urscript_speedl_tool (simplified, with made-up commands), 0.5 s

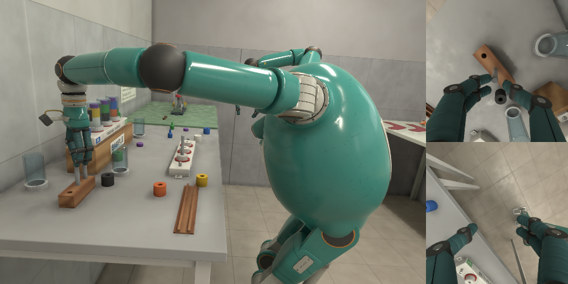R 186 233 1366, 0 100 0, 88 0 -47, 68, tips 0 -43 146, 12 42 147, -12 41 147. L -350 276 701, 0 100 0, -74 0 67, 18, tips 0 18 145, 12 -17 147, -12 -17 146. Base. Camera 386, 2 28 96, 100 -7 0

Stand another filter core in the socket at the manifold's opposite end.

right: speedl(in_tool([0.000, 0.000, 0.000, 0.00, 0.00, 0.00]), a=5)
right: rq_move(118)
right: set_thumb([0.000, 0.000, 0.000])
right: set_index([0.000, 0.000, 0.000])
right: set_middle([0.000, 0.000, 0.000])
left: speedl(in_tool([0.001, 0.000, 0.029, 0.00, 0.00, 0.00]), a=5)
left: rq_move(255)
left: set_thumb([0.000, -0.014, 0.000])
left: set_index([0.000, 0.014, 0.000])
left: set_middle([0.000, 0.014, 0.000])
set_base([0.000, 0.000, 0.000])
